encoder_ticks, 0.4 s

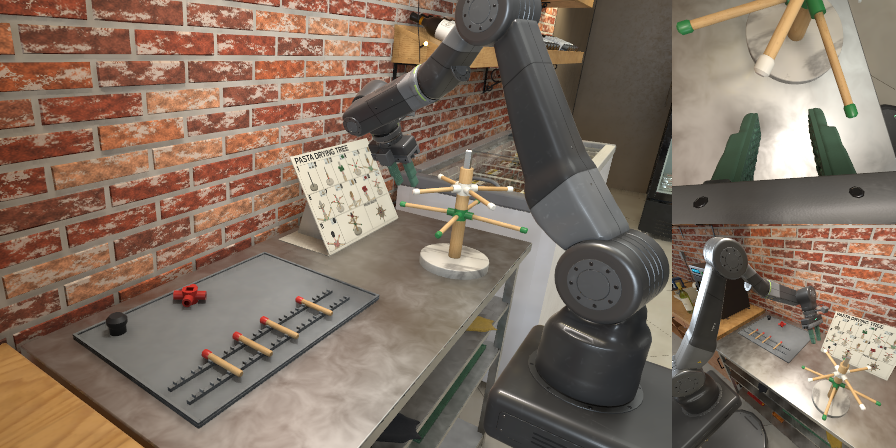R joints 14 42 74 -32 72 96, 556 -293 263, -20 -47 -86, -98 16 14, 36. Torso joints 539. Base. Camera 18 759 577, 54 -76 -35, -81 -59 5
2204,2530,2891,1687,2866,3140,36,539,0,0,2048

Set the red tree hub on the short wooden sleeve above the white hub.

2084,2583,2859,1707,2873,3117,36,539,0,0,2048
